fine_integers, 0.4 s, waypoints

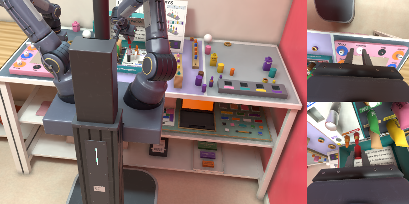R 569 -7 917, 57 -16 -81, 27 96 0, 20. L 313 310 927, 0 0 -100, 0 100 0, 26. Base. Camera -1074 -245 1749, 79 4 -61, 9 -100 5
56892,-652,91672,3382,24897,-1131,2031,31266,30994,92733,-42,-31371,-8,2599,0,0,0

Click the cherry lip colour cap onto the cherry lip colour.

56968,-735,90620,3382,24894,-1130,47,31279,30995,92733,-40,-31373,-29,2599,17,8,-4
